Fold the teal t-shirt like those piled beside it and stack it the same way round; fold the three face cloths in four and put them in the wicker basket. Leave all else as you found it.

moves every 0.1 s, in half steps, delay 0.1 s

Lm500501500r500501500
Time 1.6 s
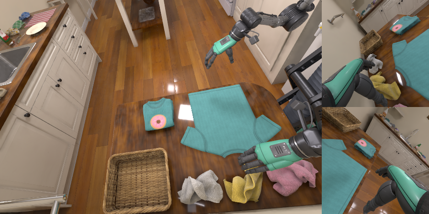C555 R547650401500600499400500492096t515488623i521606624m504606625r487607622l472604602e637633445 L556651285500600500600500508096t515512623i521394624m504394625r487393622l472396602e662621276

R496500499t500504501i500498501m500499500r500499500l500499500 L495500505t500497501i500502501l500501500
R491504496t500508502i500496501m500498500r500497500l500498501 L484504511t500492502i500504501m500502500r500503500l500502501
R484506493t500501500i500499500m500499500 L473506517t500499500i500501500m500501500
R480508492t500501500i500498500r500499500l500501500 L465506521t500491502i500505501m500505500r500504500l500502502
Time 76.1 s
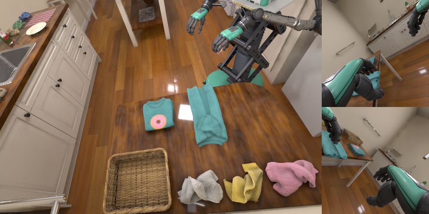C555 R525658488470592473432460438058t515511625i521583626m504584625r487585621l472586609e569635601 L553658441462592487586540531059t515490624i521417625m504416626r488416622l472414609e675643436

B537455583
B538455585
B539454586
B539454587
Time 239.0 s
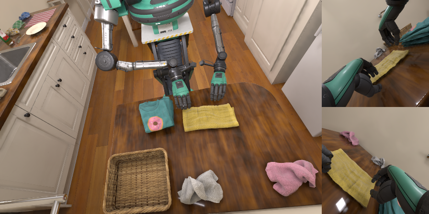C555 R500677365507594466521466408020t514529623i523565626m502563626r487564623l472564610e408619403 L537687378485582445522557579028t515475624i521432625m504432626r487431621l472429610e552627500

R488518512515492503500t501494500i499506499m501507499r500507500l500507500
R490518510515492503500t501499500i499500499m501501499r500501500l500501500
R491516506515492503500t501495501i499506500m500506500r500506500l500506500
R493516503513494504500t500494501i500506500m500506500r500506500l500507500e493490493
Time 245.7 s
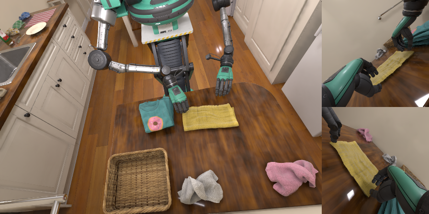C555 R497686366509598481542479412018t515530624i521564625m504564625r487564622l472566610e401614402 L545680380482583448527555579028t515475624i521432625m504432626r487431621l472429610e565622501

R518480488505472505500t500495500i500504500m500504500r500504500l500504500 L523488502502506498500
R522480486505470505500i500503500 L524488499502506498500
R528480485507470505500t500495500i500505500m500505500r500505500l500505500 L524488499502506500500
R531482484507470505500 L526488499502506500500
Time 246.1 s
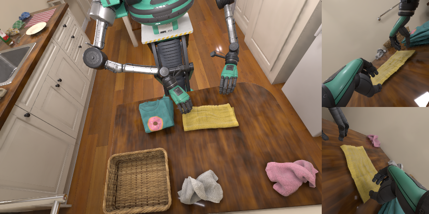C555 R500682364509599486560483422027t515526624i521568625m504568625r487568622l472570610e401608397 L549677381481584450530554579028t515475624i521432625m504432626r487431621l472429610e570619501

R533484481505470505500t500496500i500505500m500505500r500505500l500505499e527456462 L526488499502506500500
R531486482505470505500t500497500 L528488497502508500500e529486490
R531488484507470505500t500495500i500504500m500504500r500504500l500504500 L526490497502508500500e528488488
R530494486507470503500 L528490497502506498500e522492490
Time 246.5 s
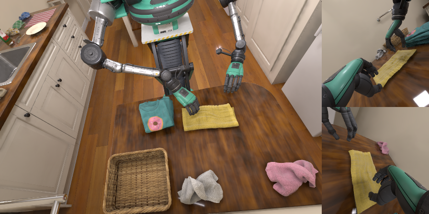C555 R507679361508599492576489436036t515522624i521573625m504573625r487574622l472575609e406599390 L555675380479585452534552578028t515475624i521432625m504432626r487431621l472429610e575617499

R530498486505472503500t500496500i500504500m500504500r500504500l500504500 L526490495504506497500e519494490
R528498488503472504500 L526490495504506499500e518494488
R529498490501472504500t501497500i500503500m500503500r500503500l500503500 L526492495502506500500e516494489
R527502491501474504500i500502500 L527494495502506500500
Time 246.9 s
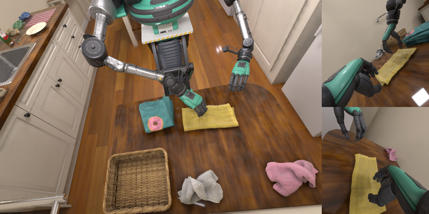C555 R513678358506600497588493454045t514517624i521577625m504577625r487577622l472580609e415590383 L560673380478586455539550577028t515475624i521432625m504432626r487431621l472429610e579615497

R527504491501476504500t500496500i500503500m500503500r500503500l500503500e558462485 L525492493502506500500
R527504491503476504500t500497500e555472491 L523494494502506500500
R527504491503478504500t500497500i500503500m500503500r500503500l500503500e546490497 L523494494502506498500
R527504491501478504500t500498500e529518505 L523494492502504498500
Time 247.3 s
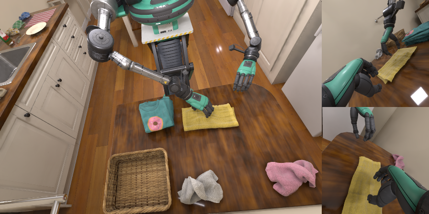C555 R519679356504600498596496471051t515514624i521580625m504580625r487580622l472583609e427582380 L566671378476587457542549576028t515475624i521432625m504432626r487431621l472429610e582614495

R523508494501478504500t500498500i500502500m500502500r500502500l501502500e516542511 L521496492502504500500
R521508494501480504500t500498500 L519496492502504500500
R519508494500482502500t500498500i500502500m500502500r500502500l500502500 L517498493502504500500
R520508496500482502500t500498500l500501500 L515500495502504500500
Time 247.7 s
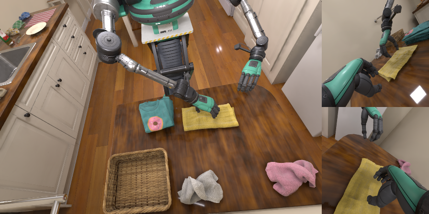C555 R524680354501600499599499486055t515512624i521582625m504582625r487583622l473585609e432588382 L570670377475588459545548575028t515475624i521432625m504432626r487431621l472429610e585614492

R518508497500484502500t500498500i500502500m500502500r501502500l500501500 L515500495500504498500
R516506497500488502500 L513498493500504498500
R510504498500492500500 L509498496
R504502497500496500500
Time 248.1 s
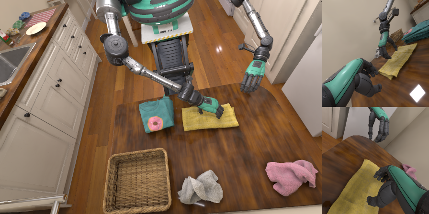C555 R528682353500600500600500497059t515510624i521584625m504584625r488585622l473587609e437594384 L573670375475588460548547574028t515475624i521432625m504432626r487431621l472429610e586614489

hold
hold
hold
R500504500
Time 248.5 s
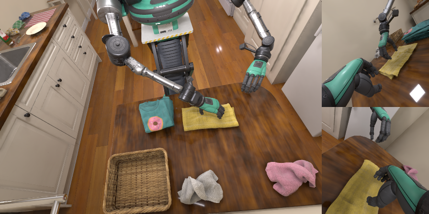C555 R528682353500600500600500499060t515509624i521584625m504584625r488585622l473587609e438595385 L574670375475588460548547574028t515475624i521432625m504432626r487431621l472429610e587614489

R500510500
R500514502
R498516500
R498518500
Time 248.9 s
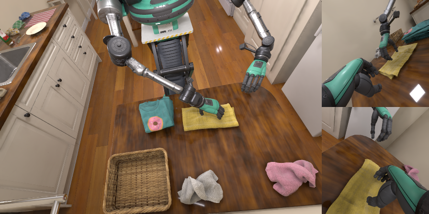C555 R528684353500600500600500499060t515509624i521584625m504584625r488585622l473587609e439597386 L574670375475588460548547574028t515475624i521432625m504432626r487431621l472429610e586614489

R498520500
R500518500
R500518500
R500516500
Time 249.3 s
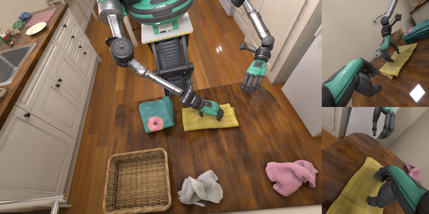C555 R528688353500600500600500499060t515509624i521584625m504584625r488585622l473587609e440599387 L574670375475588460548547574028t515475624i521432625m504432626r487431621l472429610e586614489

R500510500
R498504500
R498502500
hold
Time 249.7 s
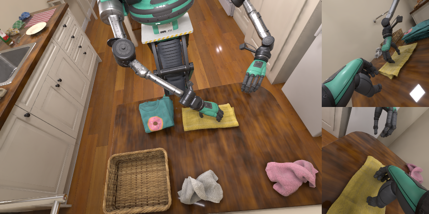C555 R528690353500600500600500499060t515509624i521584625m504584625r488585622l473587609e441601388 L574670375475588460548547574028t515475624i521432625m504432626r487431621l472429610e586614489

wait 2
R500502500
R500504500
R500506500
R500506500
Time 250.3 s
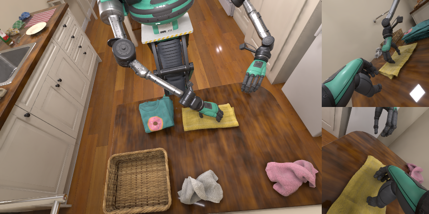C555 R528691353500600500600500499060t515509624i521584625m504584625r488585622l473587609e441602389 L574670375475588460548547574028t515475624i521432625m504432626r487431621l472429610e586614489

R500508500
R500508500
hold
R500504500500500500500t500502500i500499500m500499501r500498500l500498500 L500500498
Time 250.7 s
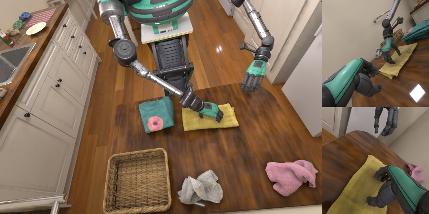C555 R528692353500600500600500499060t515509624i521584625m504584625r488585622l473587609e442603389 L574670375475588460548547574028t515475624i521432625m504432626r487431621l472429610e586614489

R500506500t500506500i500497500r500494500l500494500
Rt501511500i500495500m500498500
Rt501514499i500493500m500497500r500495500l500496500
Rt501514499i500492500m500496500r500496500l500497500
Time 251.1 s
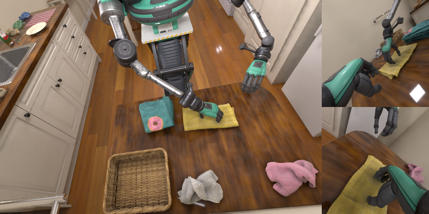C555 R528692353500600500600500499055t515512624i521582625m504582625r488580622l473582609e442603389 L574670375475588460548547574028t515475624i521432625m504432626r487431621l472429610e587614489

Rt501512499i500492500m500495500r500496500l500496500
Rt500507499i500493499m500495500r500495500l500495500
Rt500502500m500496500r500494500l500494500
R496508501i500496500m500497500r500495500l500495500
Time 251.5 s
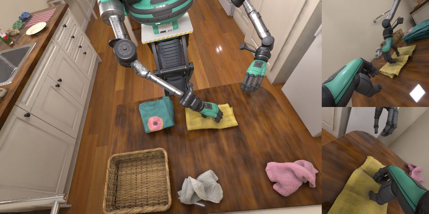C555 R528692353500600500600500499036t516526623i521575625m504577625r488576622l473577609e442603389 L574670375475588460548547574028t515475624i521432625m504432626r487431621l472429610e587614489

Rt500498500i500499500r499498500l500498500
Rt499494501i500500501m500498501r500502500l500503500
Rt499493501
Rt499496501i500498500r500500499l500501500
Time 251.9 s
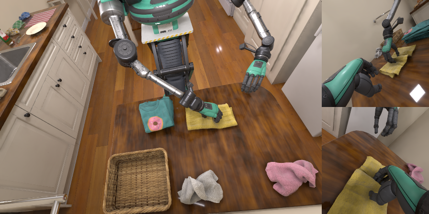C555 R528692353501600500600499499035t515524624i521573625m504575625r488573622l472575609e442603389 L574670375475588460548547574028t515475624i521432625m504432626r487431621l472429610e587614489

Rt500502500i500499500m500499500r500496500l500495500
Rt501510498i500496499m500498499
Rt501515497i500493499m500496499
R496506501t501517496i500491498m500496499r500498500
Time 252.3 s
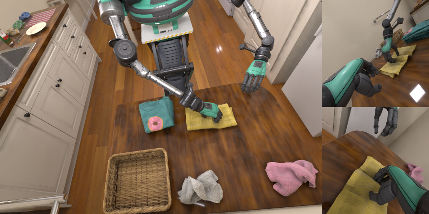C555 R528692353501600500600499499031t515526623i521572625m504573625r488570622l472571609e442603389 L574670375475588460548547574028t515475624i521432625m504432626r487431621l472429610e587614489

Rt502519495i499489498m500494499r500498500l500499500
R498506500t502516495i499489498m500494499r500497500l500497500
R498506500m500494499r500496500
R496506501t500507498m500496500r500496500l500496500
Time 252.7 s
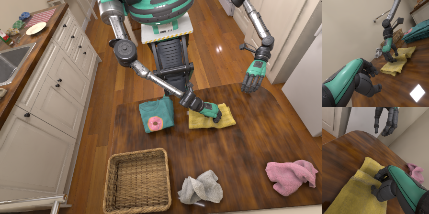C555 R528692353501600500600499499010t516541620i521564624m504568624r488567622l472569609e442603389 L574670375475588460548547574028t515475624i521432625m504432626r487431621l472429610e587614489

R496508501t500503499i500495499r500496500l500496500
Rt500501500
Ri500496499m500498500
Rt500503499i500495499m500498500r500498500l500499500
R496506501t501512496i500491498m500496499
Rt502517493i500488497m500494499
R496508501t503523489i500484495m500492498l500499500
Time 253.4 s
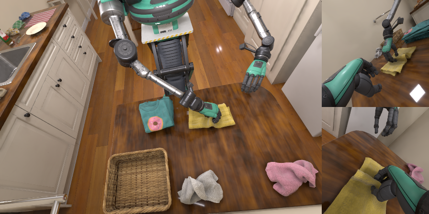C555 R528692353501600500600499499009t516541621i521563624m504565624r488563622l472564609e442603390 L574670375475588460548547574028t515475624i521432625m504432626r487431621l472429610e587614489

Rt503524488i499483494m500491498r500498500l500498500
Rt503524487i499482493
Rt503525487m501491497r500497500l500498500
R496506501i500481493l501498500
Rt503525487m501491497
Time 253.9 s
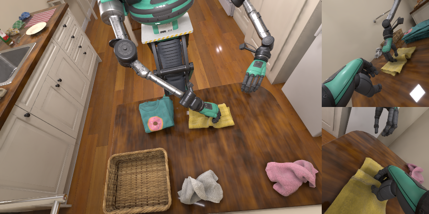C555 R528692353501600500600499499006t516542621i521563624m504563624r488561622l472562609e442603390 L574670375475588460548547574028t515475624i521432625m504432626r487431621l472429610e587614489

R496508501
Rr500498499l500499500
Rt502525487i498480493m500491497
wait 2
R496506501t503526486m500490497r500498500l500499500
Rt503527486
Ri499479492
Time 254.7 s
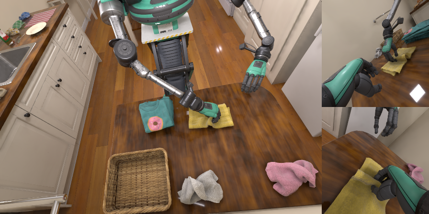C555 R528692353501600500600499499005t517542621i521563625m504562625r488559622l472559609e442603389 L574670375475588460548547574028t515475624i521432625m504432626r487431621l472429610e587614489

Rm501490496
Rr500498500l500499500
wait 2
R498498500
R496496501
R496492501
R498484500t503528485
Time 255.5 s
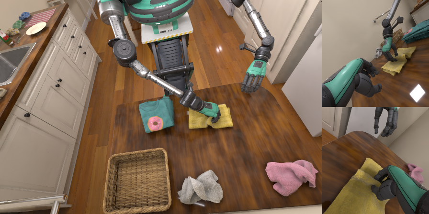C555 R528692353500600500600500499005t516542622i520563625m504562625r487558622l472558609e441602389 L574670375475588460548547574028t515475624i521432625m504432626r487431621l472429610e587614489

R498478498
R500474500
R500472500i500478492
R500470500m500489496
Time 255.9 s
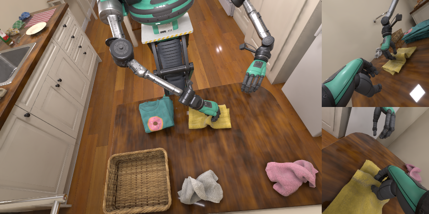C555 R528688353500600500600500499005t516543622i520563625m504562625r487557622l472558609e439600387 L574670375475588460548547574028t515475624i521432625m504432626r487431621l472429610e587614489

R500468500
R500466500r500498499l500499500
R500464500502502502500t502529484i497478491
R498460498e489468486
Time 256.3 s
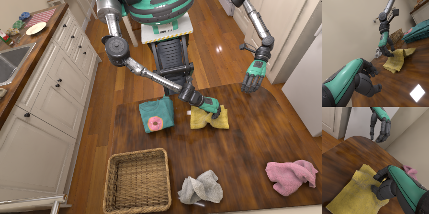C555 R528681353500600500600500499005t517542622i523562626m504562625r487557622l472558609e436596385 L574670375475588460548547574028t515475624i521432625m504432626r487431621l472429610e587614489

R500456500e486466489
R500454500500502500500r500499500e486466489
R500452500e486466489
R498452498500502500500e488464488
